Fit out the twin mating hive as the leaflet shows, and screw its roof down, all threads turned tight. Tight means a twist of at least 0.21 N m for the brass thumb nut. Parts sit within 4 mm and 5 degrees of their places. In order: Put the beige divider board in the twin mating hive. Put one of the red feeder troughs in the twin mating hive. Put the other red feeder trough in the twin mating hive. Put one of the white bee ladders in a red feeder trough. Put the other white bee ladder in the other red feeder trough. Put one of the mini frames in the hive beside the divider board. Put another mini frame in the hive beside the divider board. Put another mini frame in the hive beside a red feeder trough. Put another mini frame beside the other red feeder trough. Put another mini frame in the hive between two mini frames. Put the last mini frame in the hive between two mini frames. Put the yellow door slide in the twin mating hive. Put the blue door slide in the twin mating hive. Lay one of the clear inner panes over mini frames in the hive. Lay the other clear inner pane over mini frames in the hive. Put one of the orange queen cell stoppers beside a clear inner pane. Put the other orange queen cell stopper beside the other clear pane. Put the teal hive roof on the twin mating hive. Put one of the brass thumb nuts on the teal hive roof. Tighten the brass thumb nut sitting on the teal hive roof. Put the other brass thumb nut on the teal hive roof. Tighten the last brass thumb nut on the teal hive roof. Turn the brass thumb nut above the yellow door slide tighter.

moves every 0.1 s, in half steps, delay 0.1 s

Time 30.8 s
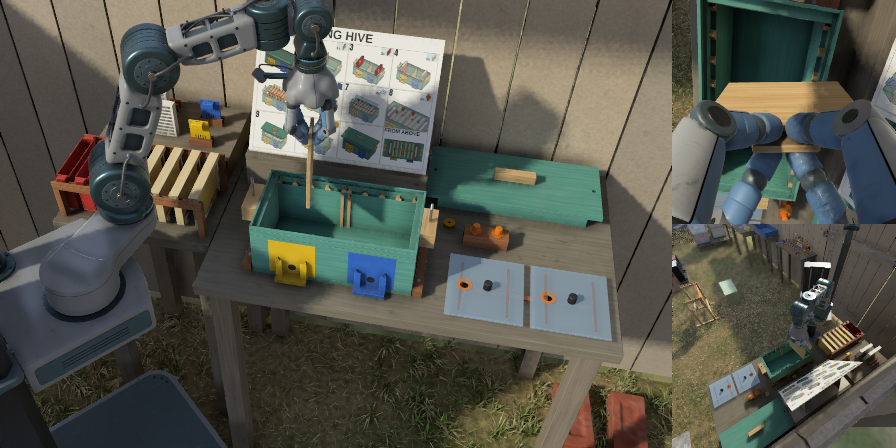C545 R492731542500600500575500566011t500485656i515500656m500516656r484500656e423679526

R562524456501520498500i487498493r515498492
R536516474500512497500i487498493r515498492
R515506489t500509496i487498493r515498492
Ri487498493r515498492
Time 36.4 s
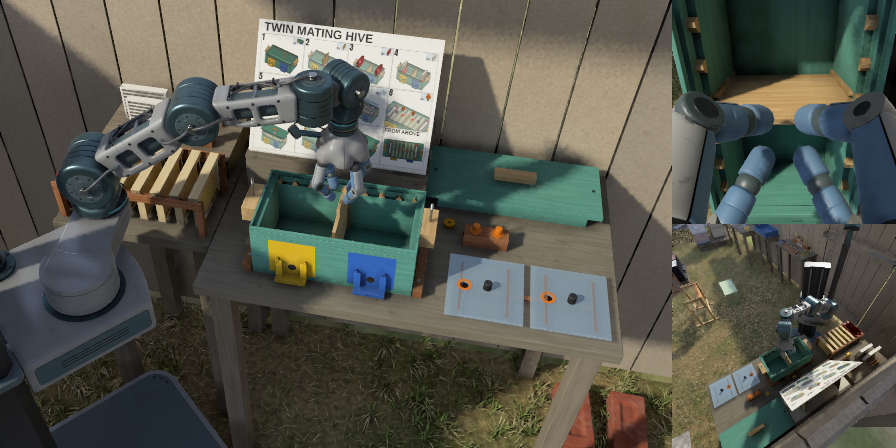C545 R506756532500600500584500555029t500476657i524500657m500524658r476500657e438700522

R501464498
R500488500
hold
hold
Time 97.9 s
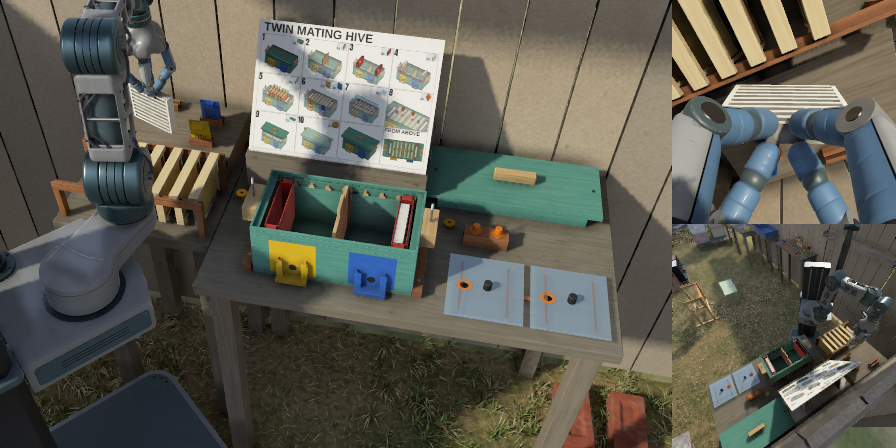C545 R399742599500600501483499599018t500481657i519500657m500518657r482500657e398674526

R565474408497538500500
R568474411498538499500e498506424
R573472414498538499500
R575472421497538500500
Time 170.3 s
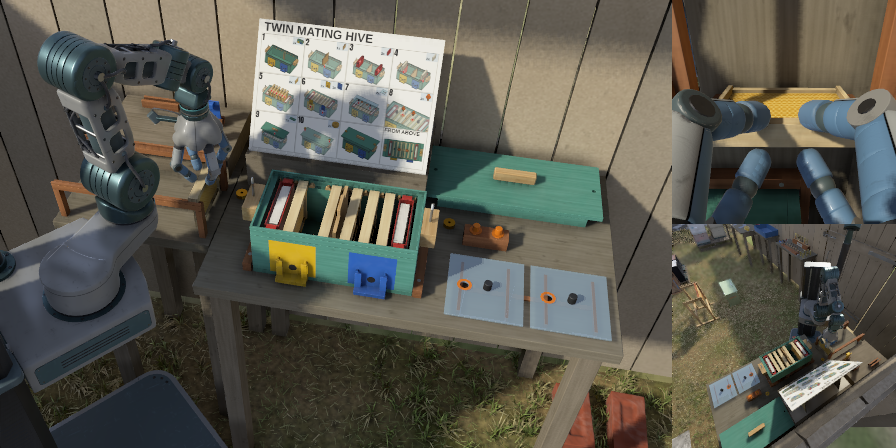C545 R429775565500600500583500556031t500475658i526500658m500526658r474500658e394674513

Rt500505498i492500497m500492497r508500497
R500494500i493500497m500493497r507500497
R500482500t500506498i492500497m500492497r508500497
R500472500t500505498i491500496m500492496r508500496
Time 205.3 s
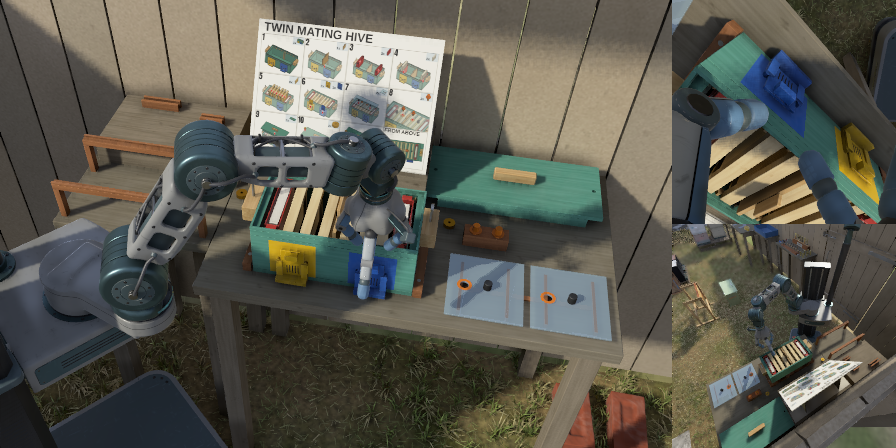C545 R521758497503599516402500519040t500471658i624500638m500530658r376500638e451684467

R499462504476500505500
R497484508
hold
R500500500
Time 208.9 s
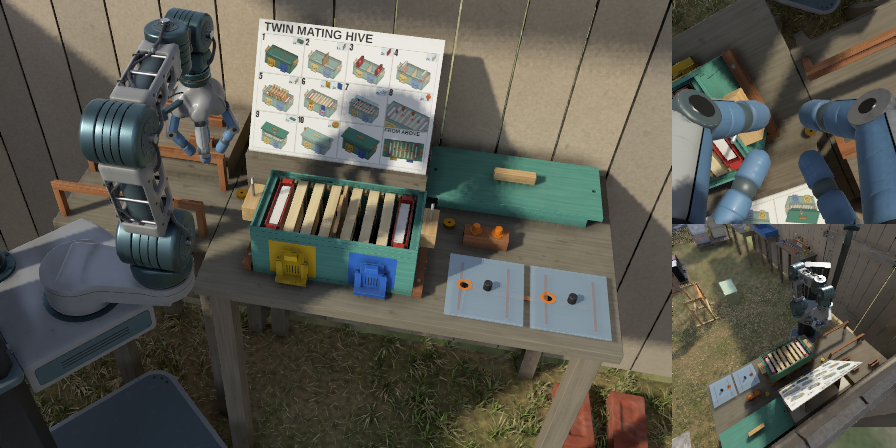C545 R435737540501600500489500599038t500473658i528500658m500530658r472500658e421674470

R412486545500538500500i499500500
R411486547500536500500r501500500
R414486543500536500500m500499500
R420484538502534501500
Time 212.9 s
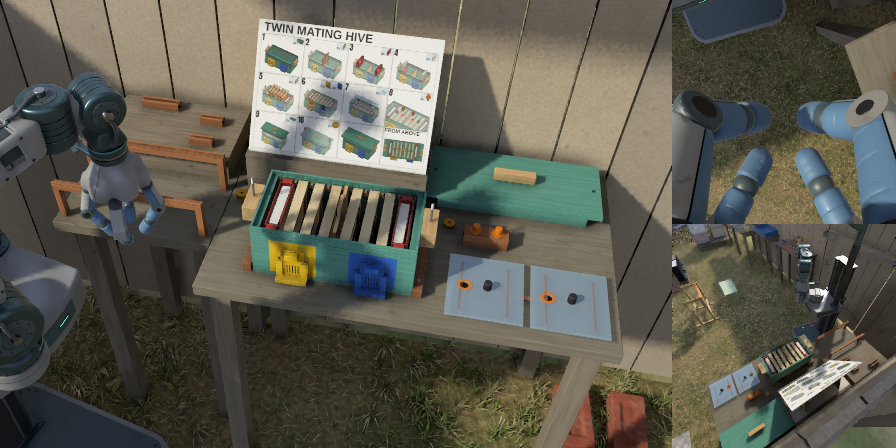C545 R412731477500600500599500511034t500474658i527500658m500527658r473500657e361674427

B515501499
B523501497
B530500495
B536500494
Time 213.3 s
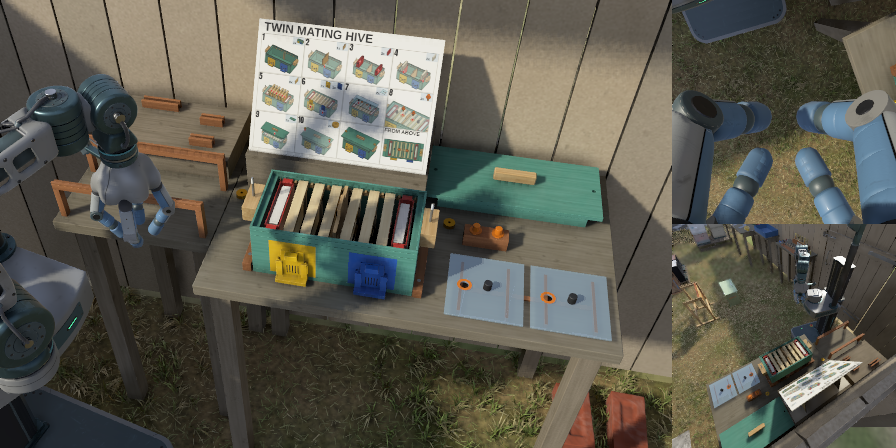C545 R417731476501600500599499512034t500474658i527500658m500527658r473500657e367674424

B542500495
B547500496
B552500496
B557500497
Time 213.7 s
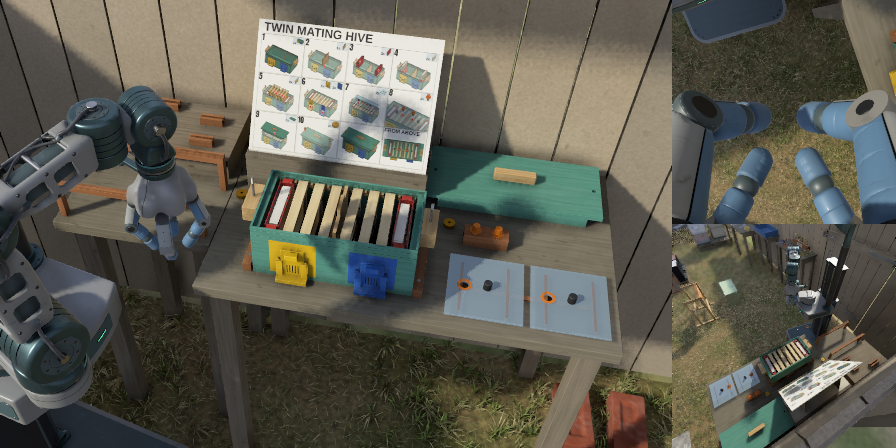C545 R434731468501600500599499512034t500474658i527500658m500527658r473500657e384674417

B561500497
B564499497
B567499497
B568499498
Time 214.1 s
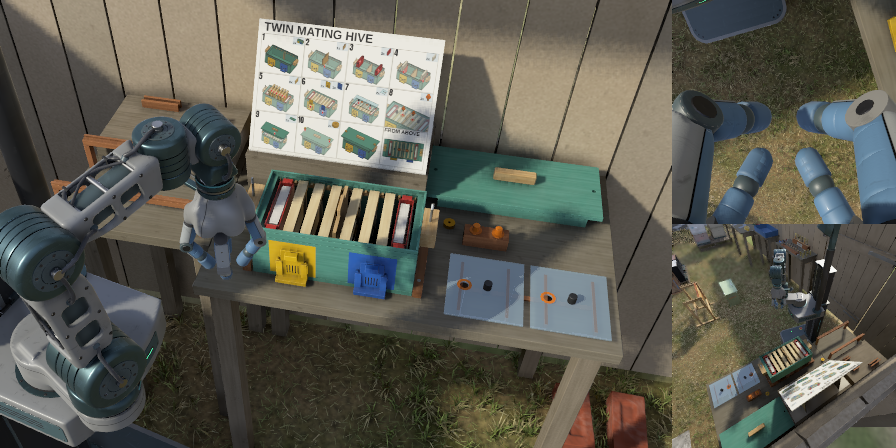C545 R459731457500600500599500512034t500474658i527500658m500527658r473500657e409674406

B569499499
B570499499
B570499500
B568499501
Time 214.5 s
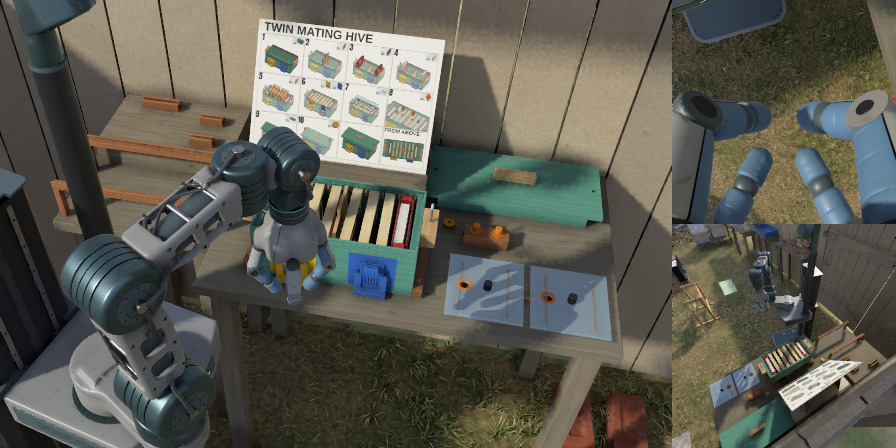C545 R488731444500600500599500511034t500474658i527500658m500527658r473500657e437674393

B566500502
B563500502
B559500501
B555500500
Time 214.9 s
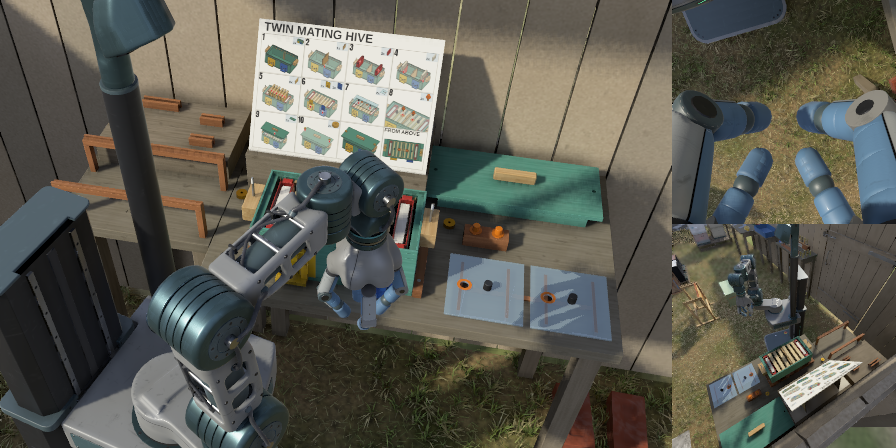C545 R515731432500600500599500511034t500474658i527500658m500527658r473500657e464674381

B551500500
B546500500
B540500500
B534500501
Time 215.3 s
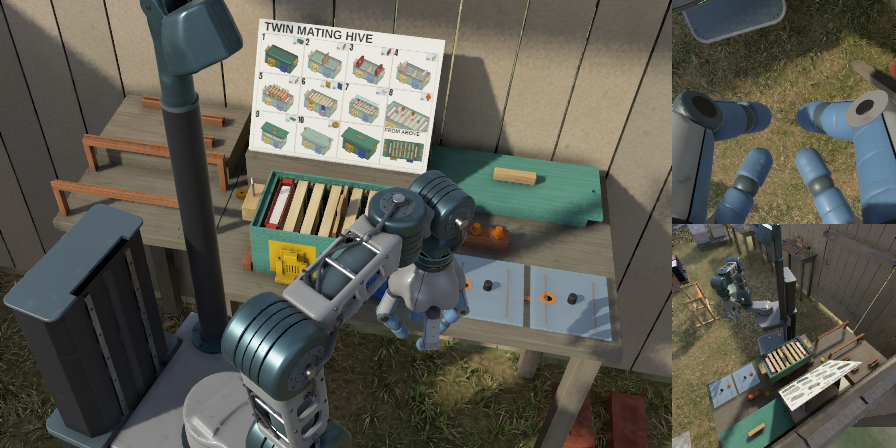C545 R537731422500600500599500511034t500474658i527500658m500527658r473500657e486674372

B528500500
B521500500
B513500500
B506500501
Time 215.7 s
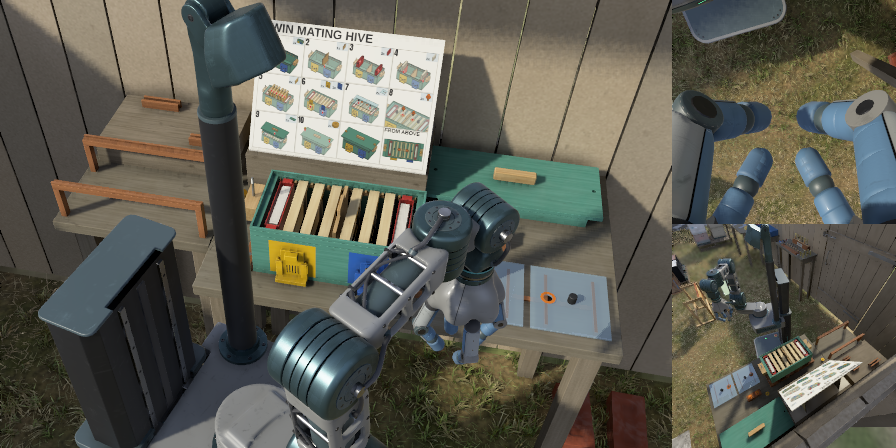C545 R549731417500600500599500511034t500474658i527500658m500527658r473500657e498674367

B502500503
B503500509
B507500518
B511500527
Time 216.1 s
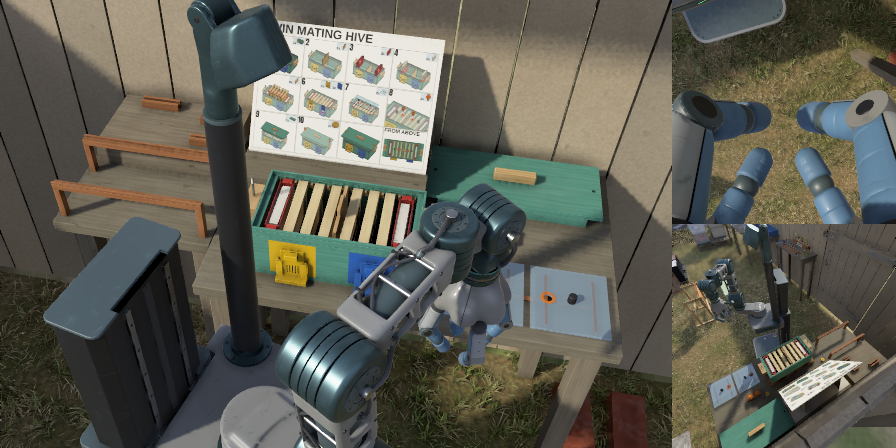C545 R550731417501600500599499512034t500474658i527500658m500527658r473500657e500674366

B513500534
B516500540
R499500502 B519501547
B522501553
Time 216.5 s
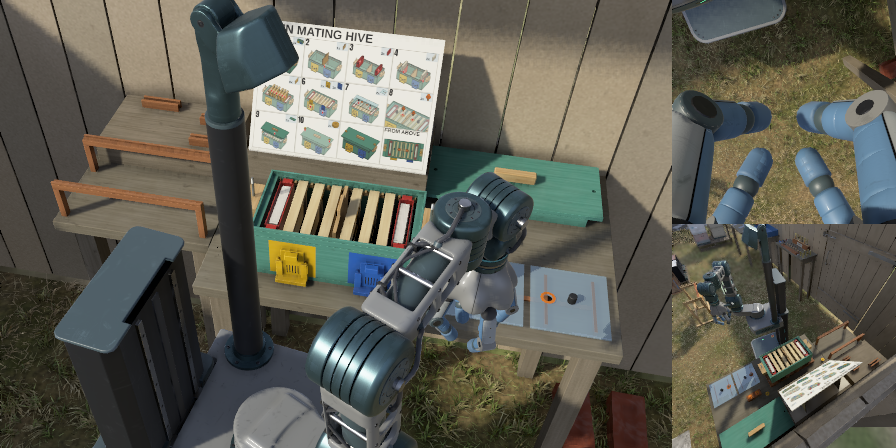C545 R554731424501600500598499522034t500474658i527500658m500527658r473500657e509674368

B524501558
B526501563
B528502569
B529502573
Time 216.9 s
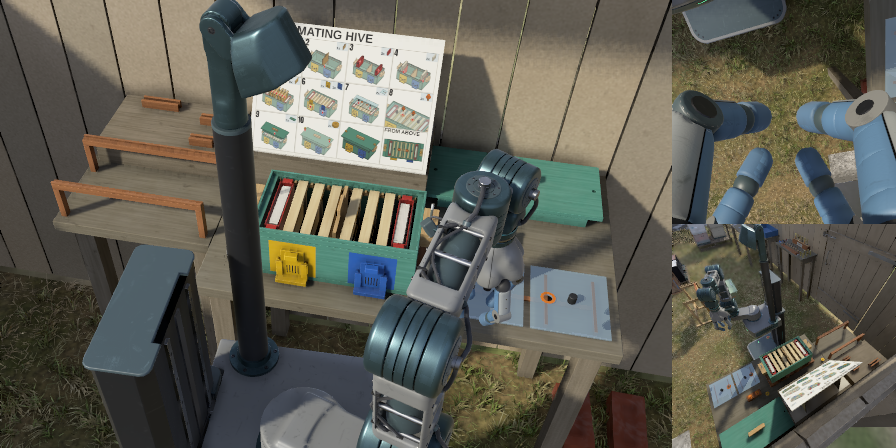C545 R559731437500600500592500539034t500474658i527500658m500527658r473500657e525674375

R500500503 B530502574
R499500502 B532502576
B533502579
B533503581
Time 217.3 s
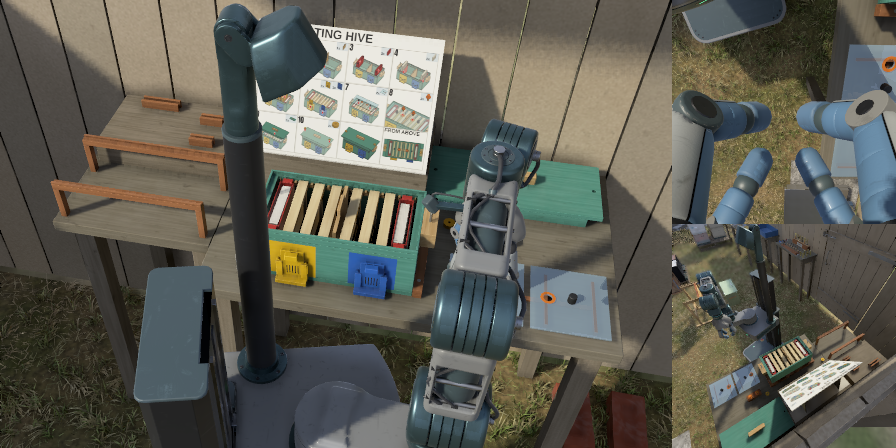C545 R562731456500600500580500559034t500474658i527500658m500527658r473500657e544674387

B533503581
B532503578
B532502575
B531502574
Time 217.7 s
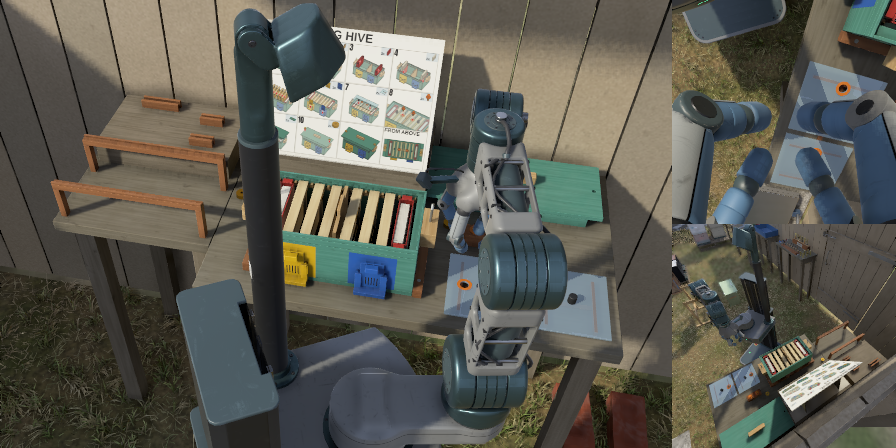C545 R561731476500600500563500578034t500474658i527500658m500527658r473500657e560674404

B530502573
B528502569
B526502563
B524502558
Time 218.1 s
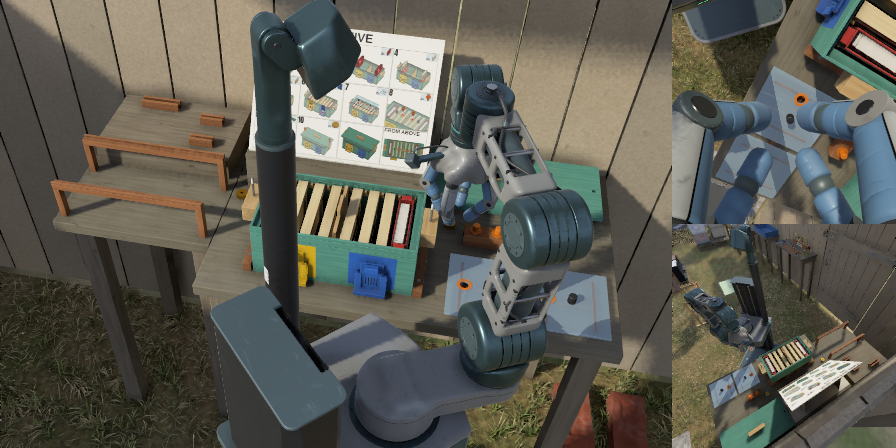C545 R555731493500600500544500590034t500474658i527500658m500527658r473500657e571674423

B522502552
B519502545
R501500498 B516501539
B514501532
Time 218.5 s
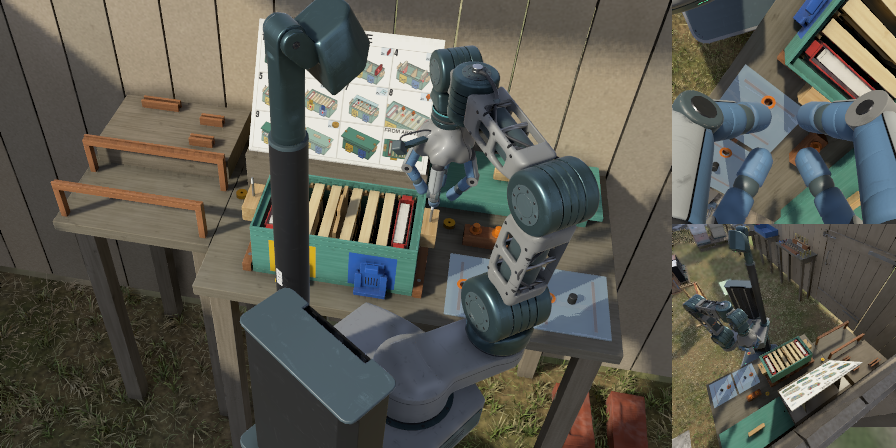C545 R549731505500600500528500596034t500474658i527500658m500527658r473500657e576674438

B511501526
B507501518
R501498498 B504501510
hold
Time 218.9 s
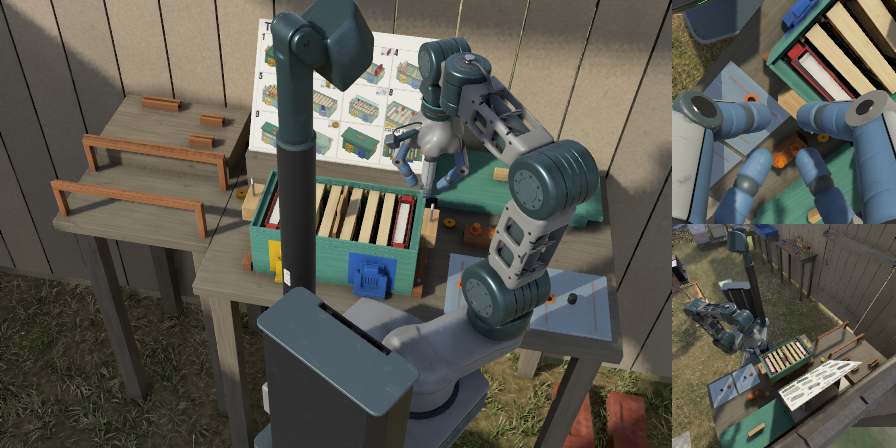C545 R545732510500600500520500598034t500474658i527500658m500527658r473500657e578674446

hold
hold
R517524497500510500500 B500500500
R535550496500520500500
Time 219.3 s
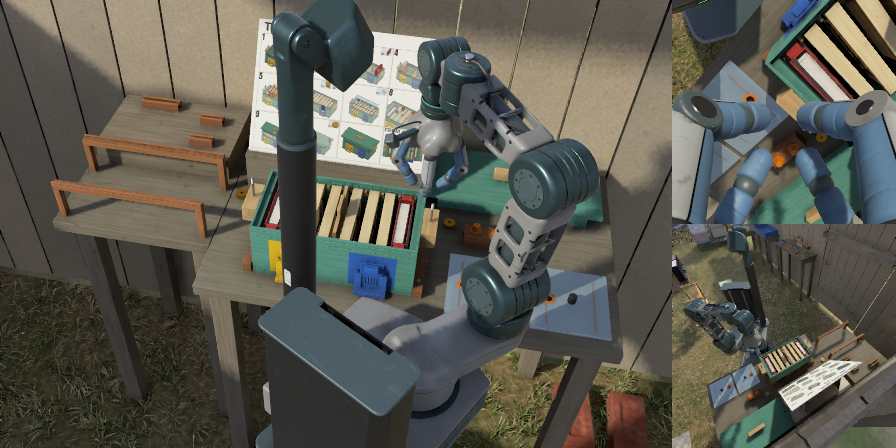C545 R545731510500600500519500598034t500474658i527500658m500527658r473500657e578674446

R552568491499528502500
R557578490499532502500
R562586491500536500500
R562586491500536500500
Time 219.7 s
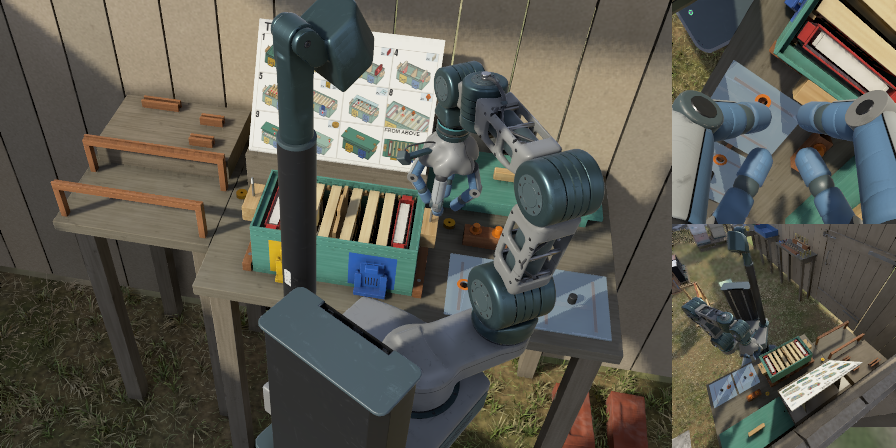C545 R555745509500600500538500593034t500474658i527500658m500527658r473500657e579674441

R563586489500536500500
R563586489501534498500
R562588491501534498500
R559588491501534498500
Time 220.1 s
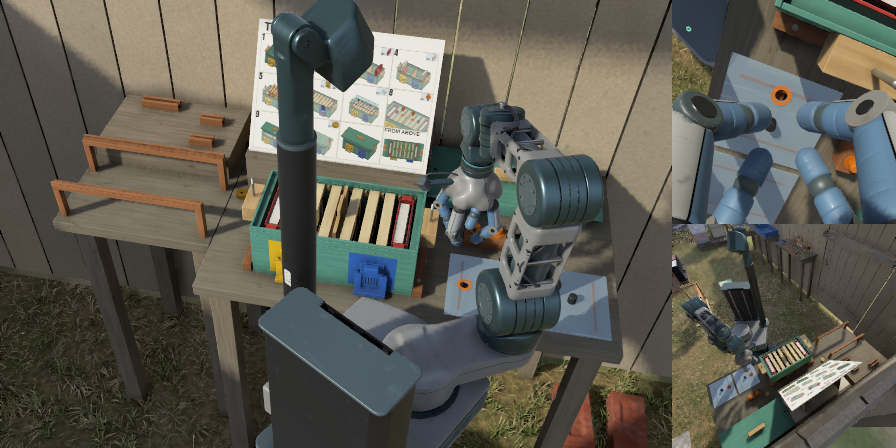C545 R568764506500600499560501580034t500474658i527500658m500527658r473500657e578674440

R556586491503532500500
R553582492503530500500
R545570493500526500500
R534552495500520500500
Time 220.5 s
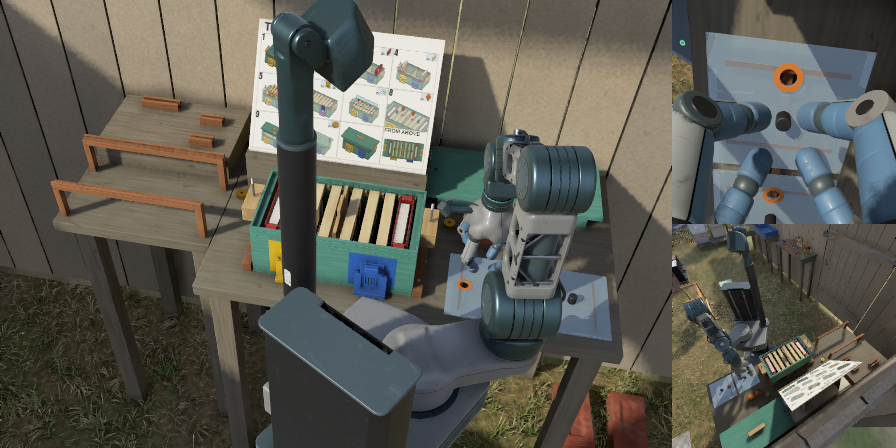C545 R580782504500600500578500563034t500474658i527500658m500527658r473500657e579674447

R518526499
R507508498501502498500
hold
hold
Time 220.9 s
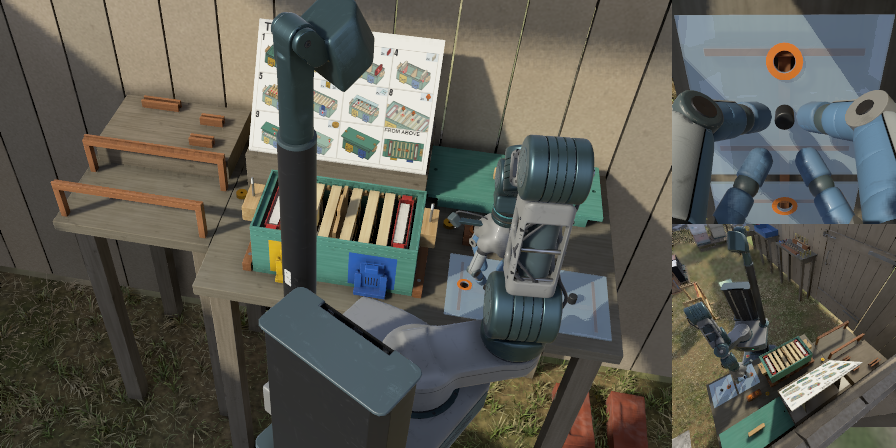C545 R585790504500600500583500555034t500474658i527500658m500527658r473500657e580675452

hold
hold
R499520502e506508512
R498538503e508514526
R497542500
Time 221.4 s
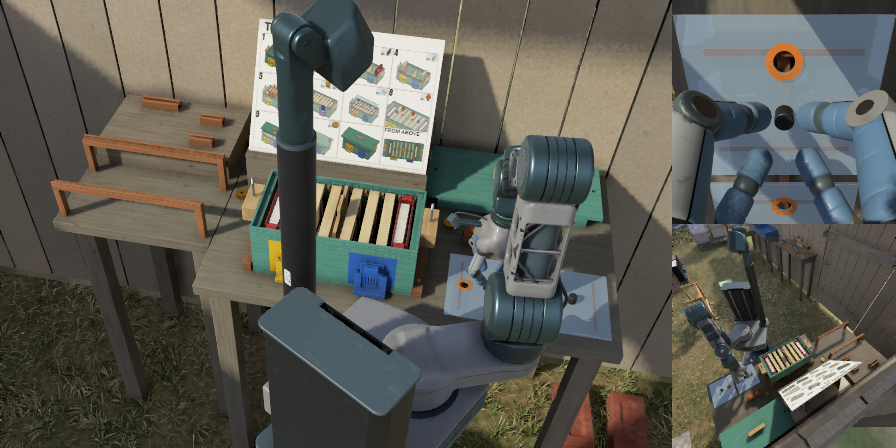C545 R585791504500600500583500556034t500474658i527500658m500527658r473500657e580675453

R499532502
R500518500
R500506500
hold
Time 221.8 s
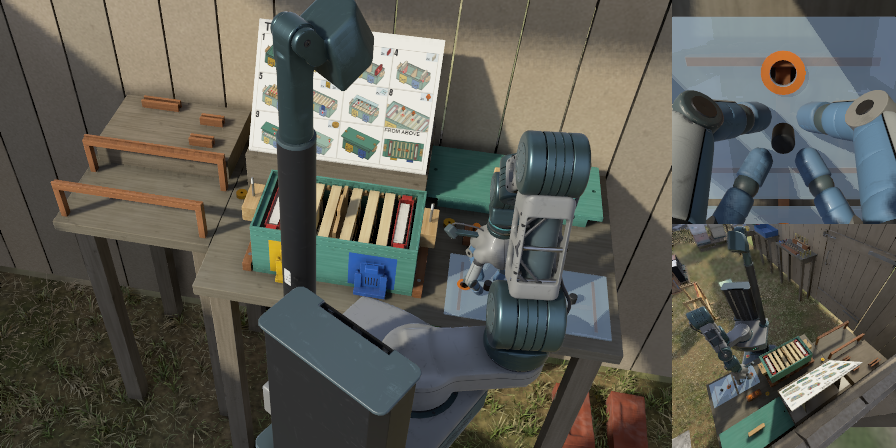C545 R584798504500600500583500556034t500474658i527500658m500526658r473500657e581677458

hold
Rt500512500i488500500m500488500r512500500
Rt500510495i485500493m500484493r515500493
Rt500521489i469500483m500469483r531500483
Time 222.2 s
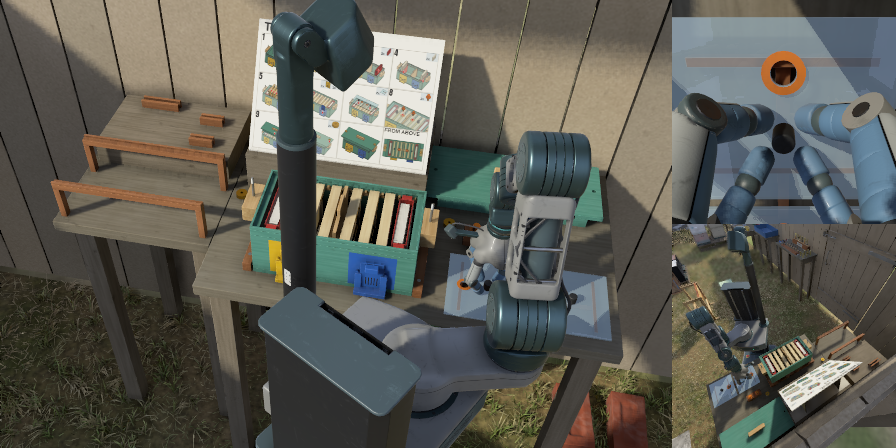C545 R584798504500600500583500556022t500480658i521500658m500521658r479500658e581677458

Rt500526483i462500472m500462472r538500472
Rt500523487i466500476m500466476r534500476
hold
R500492500m500466475
R500478500
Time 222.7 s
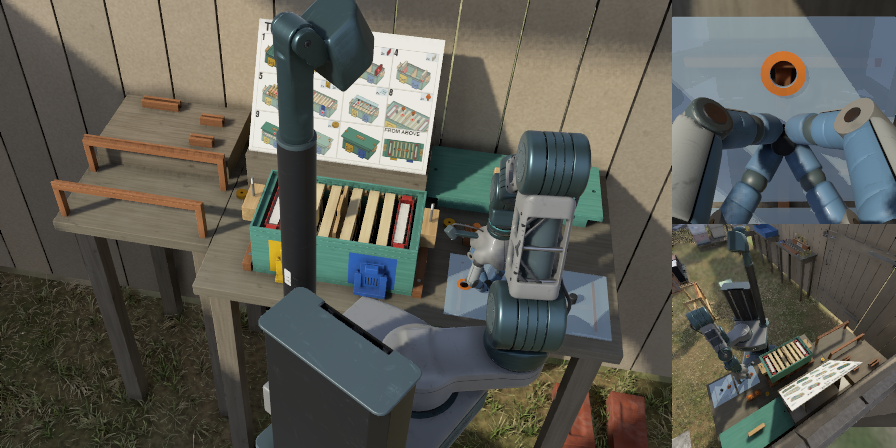C545 R584798504500600500583500556010t500485654i515500655m500514655r485500654e581677458

R500470500
R500470500
R500478500
hold
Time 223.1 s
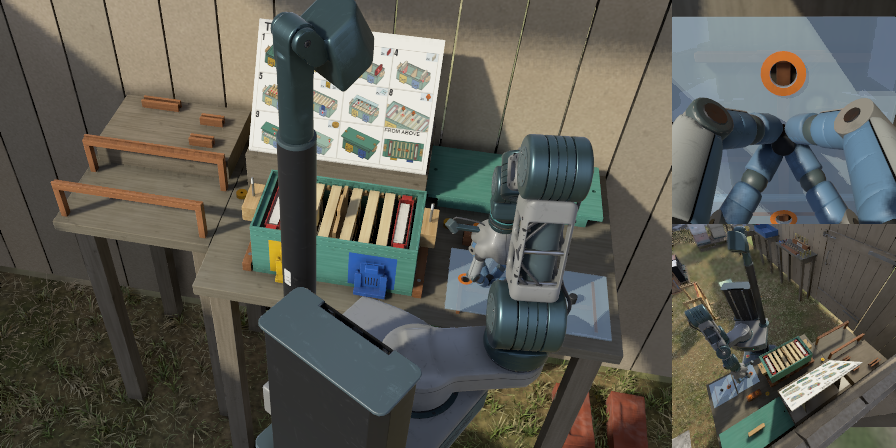C545 R584793504500600500583500556010t500485655i515500655m500514655r485500655e581676454

hold
hold
R494470501
R489438505
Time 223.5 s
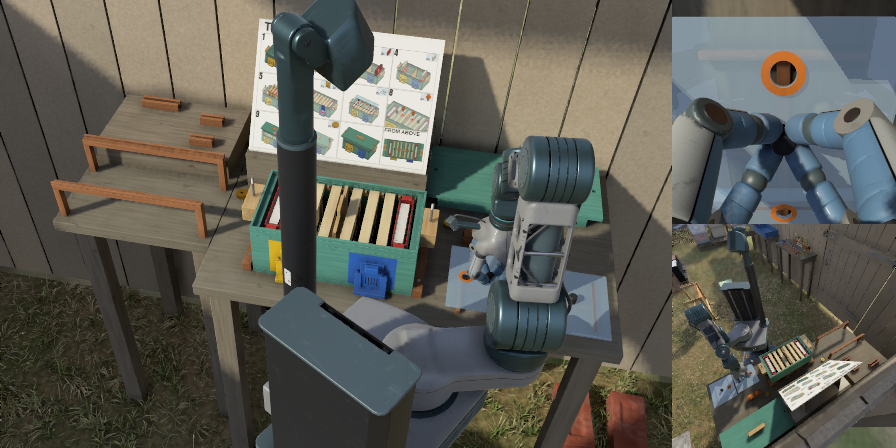C545 R584792504500600500583500556010t500485655i515500655m500514655r485500655e581676453

R484414505
R481402509
R481396509
R482396507
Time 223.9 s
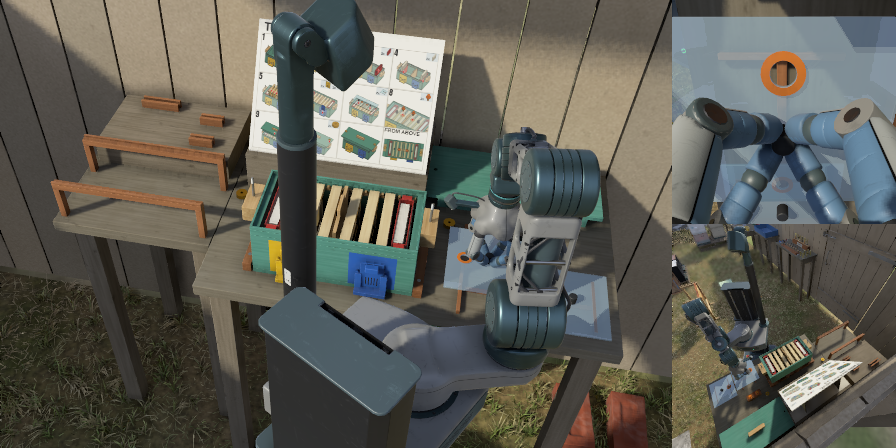C545 R581775505500600500583500556010t500485655i515500655m500514655r485500655e579674443

R481398509
R480400510
R467412515
R453428520
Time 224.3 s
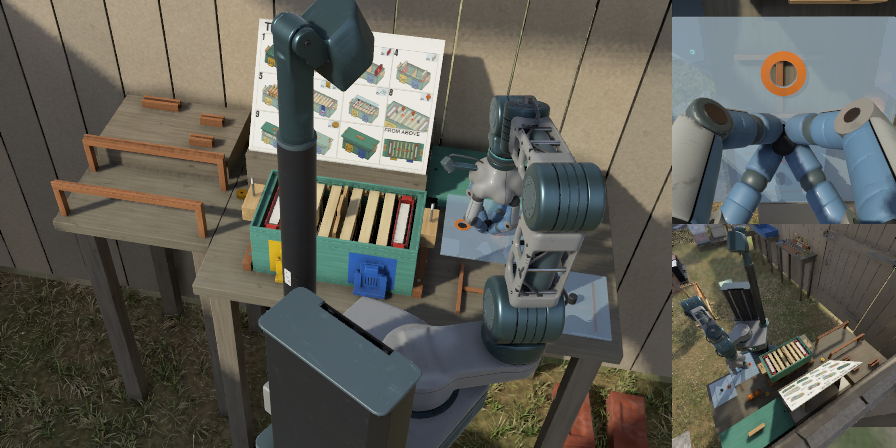C545 R577753507500600501583500556010t500485655i515500655m500514655r485500655e579674436

R434454529
R421476534
R410492538
R405498542
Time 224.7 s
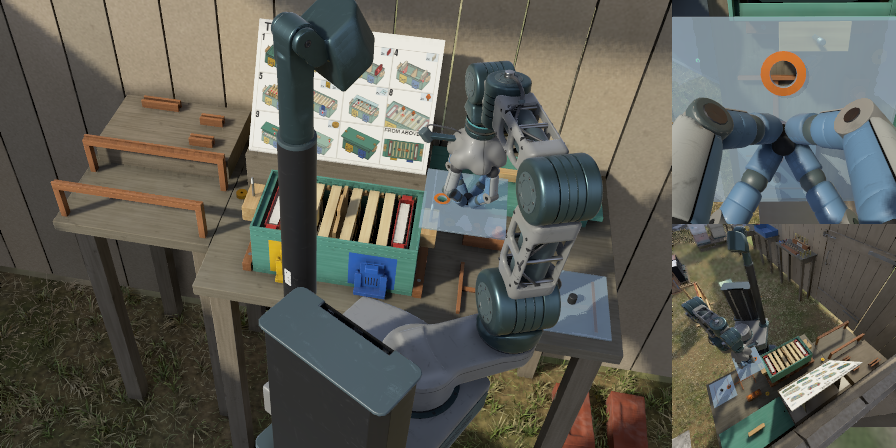C545 R564743512500600500583500556010t500485655i515500655m500514655r485500655e578674442

R402500542
R402504542
R407516539
R417534536
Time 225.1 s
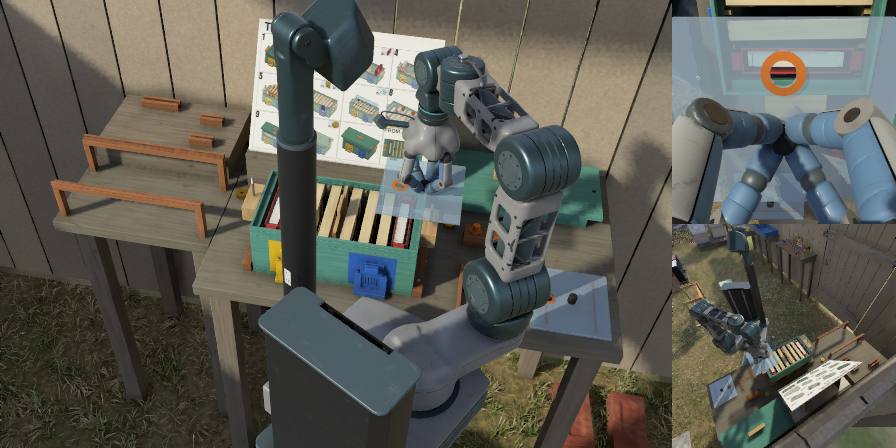C545 R544743522501600500583500556010t500485655i515500655m500514655r485500655e573674456

R439558525
R461576516
R478572509
R488556506
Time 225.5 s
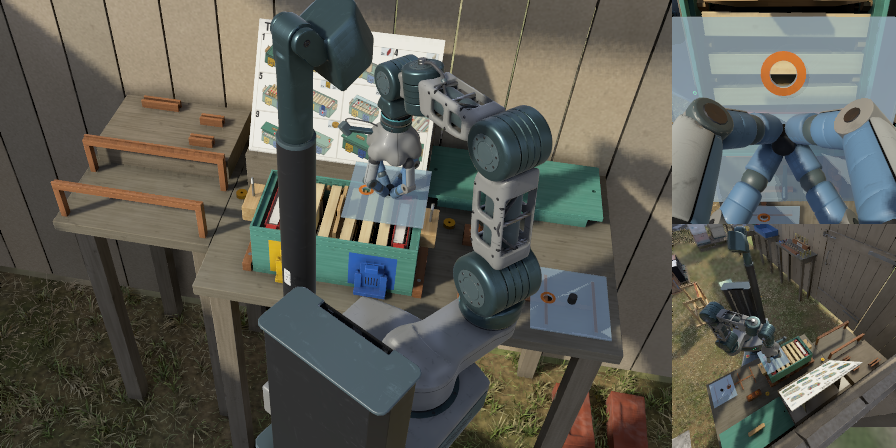C545 R530754528501600499583500556010t500485655i515500655m500514655r485500655e565674467

R496530502
hold
hold
hold
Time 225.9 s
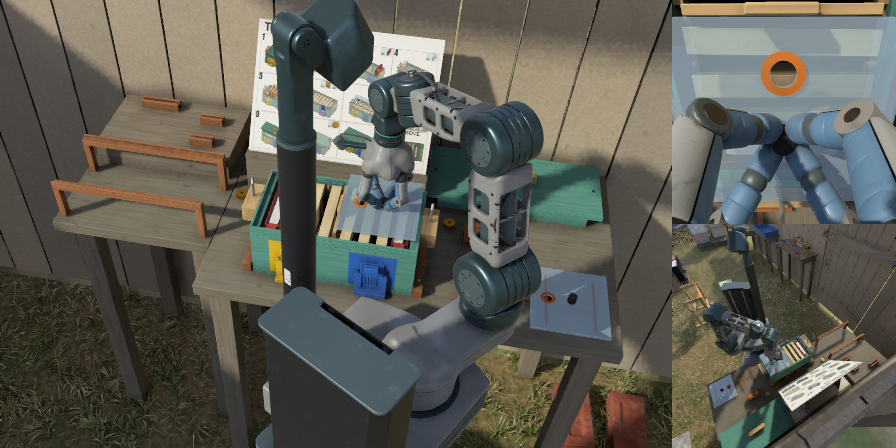C545 R528762528500600500583500556010t500485655i515500655m500514655r485500655e564675470

R501508498
R502516497
R502522497
R501524498
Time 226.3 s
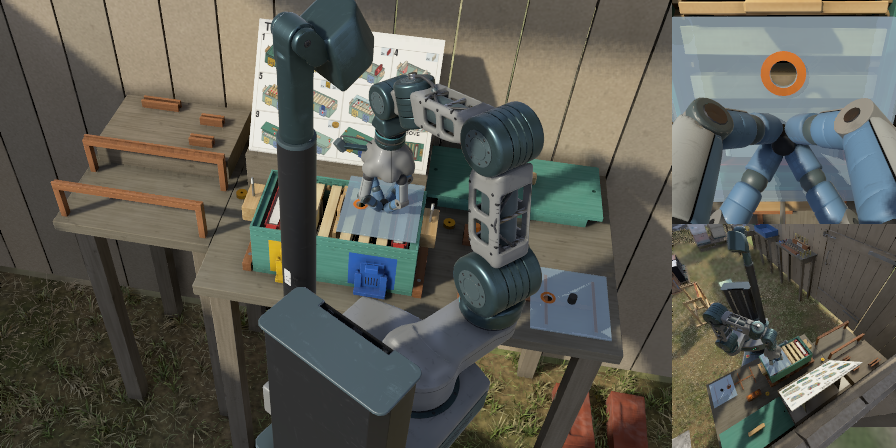C545 R528764528500600500583500556010t500485655i515500655m500514655r485500655e564675470

R500524500
R500518500e500508503
R500510500
R501502498
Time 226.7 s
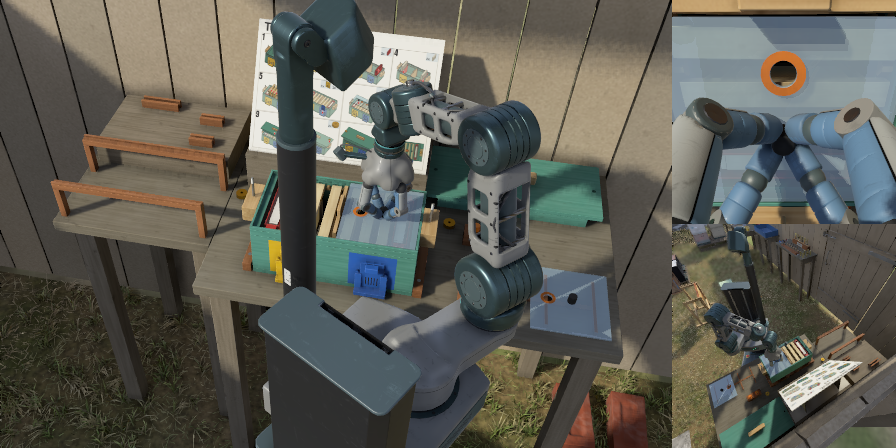C545 R528769528500600500583500556010t500485655i515500655m500514655r485500655e563676471

hold
hold
Rt500517491i473499483m500473483r527499483
Rt500506497i490500495m500490495r510500495
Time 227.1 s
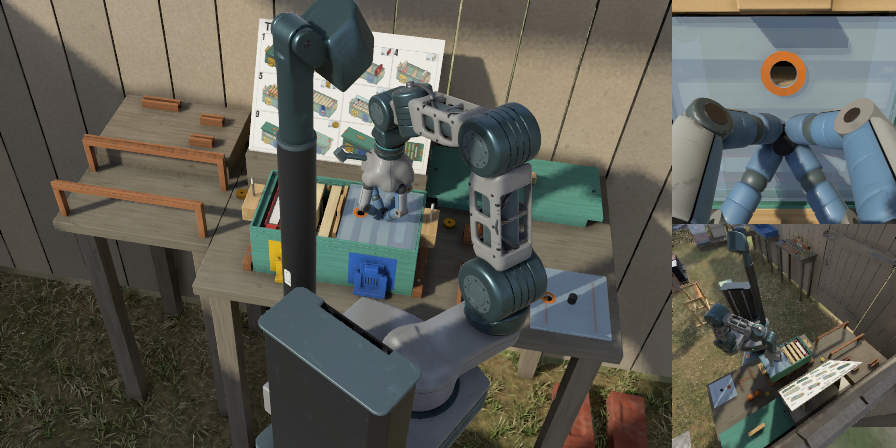C545 R528769528500600500583500556011t500485655i515500655m500515655r485500655e563676471

Rt500499500i501500500m500501500r499500500
Rt500497500i503500500m500503500r497500500
Rt500495500i505500500m500505500r495500500
Rt500492501i508500501m500509501r492500501
Rt500492502i508500502m500509502r492500502
Ri507500502m500509502r493500502
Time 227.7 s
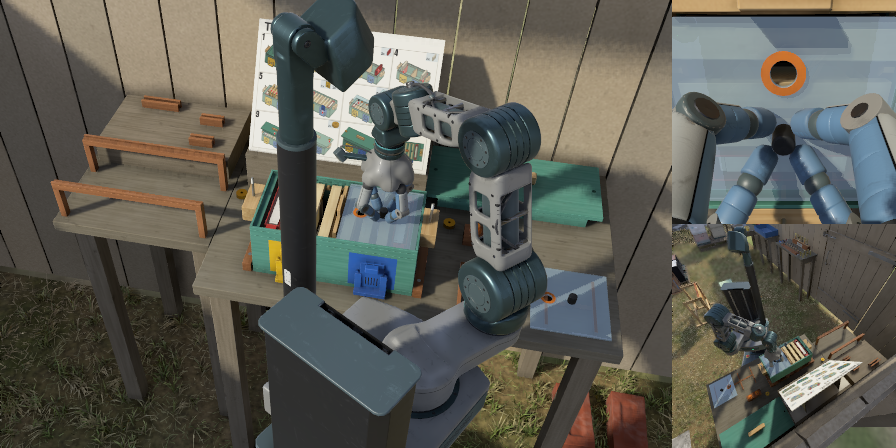C545 R528769528500600500583500556025t500477656i522500656m500521656r478500656e563676471

R500498500t500496502i506500502m500507502r495500502
R503482500i505500501m500506501r495500501
R508462499t500497501i503500501r497500501
R523450492t500499500i501500500m500499500r499500500
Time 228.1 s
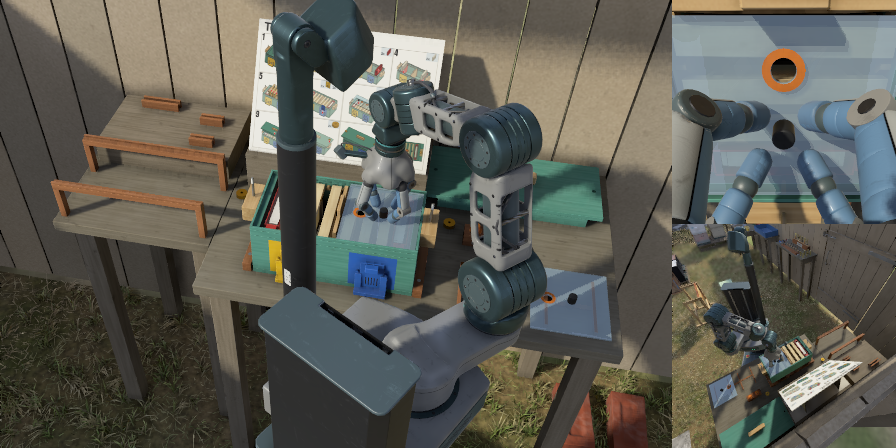C545 R528766528500600500583500556038t500472658i528500658m500529658r472500658e564676470

R542448486t500501500i499500500r501500500
R564446480
R579444474
R590456469m500499500
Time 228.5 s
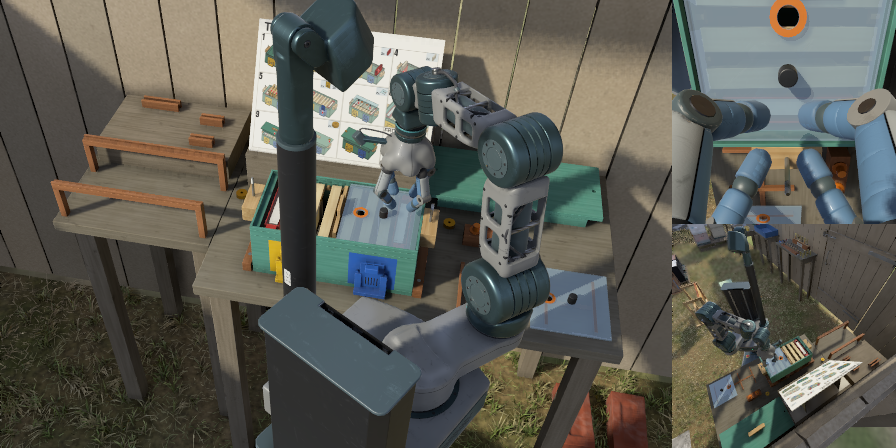C545 R539755524500600500583500556036t500473658i528500658m500528657r472500658e569675462

R597474469
R600500469
R600520469
R595536468
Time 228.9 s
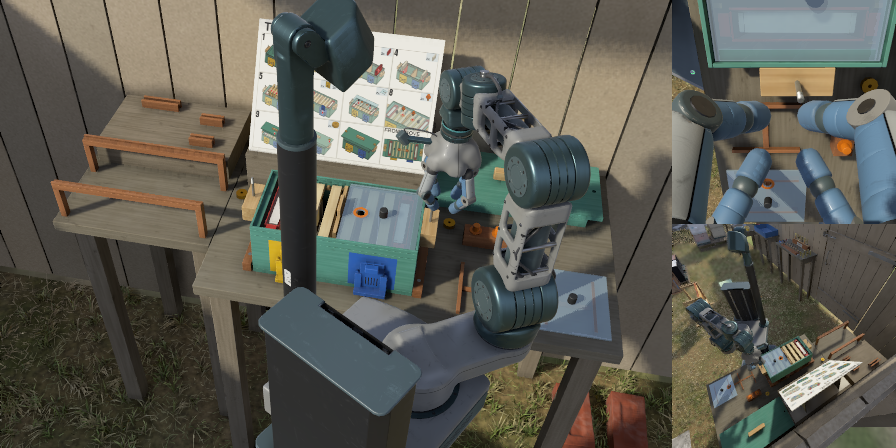C545 R560751518500600500583500556035t500473658i528500658m500527657r472500658e576674450

R591546470
R590550472
R590552472
R590552472
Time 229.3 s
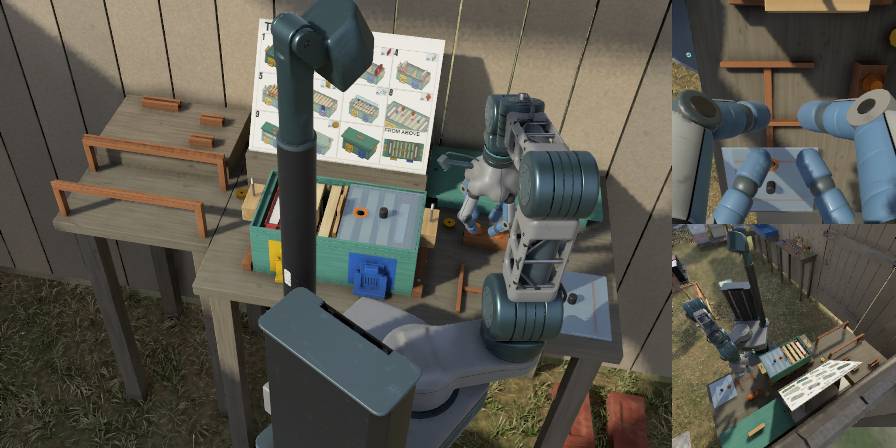C545 R579761511500600500583500556035t500473658i528500658m500527657r472500658e579674443

R590552472
R590552472
R590550472
R591552470
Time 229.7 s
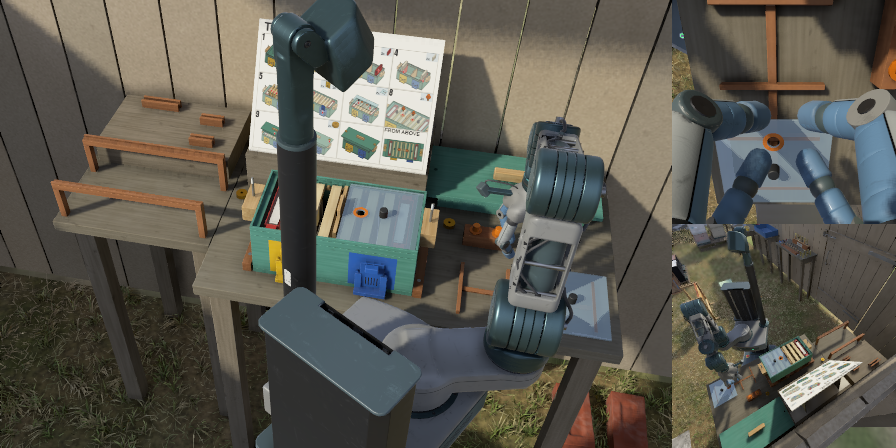C545 R599772505499600500583501556035t500473658i528500658m500527657r472500658e581674443

R591552470
R590552472
R586550474e544520515
R575542476
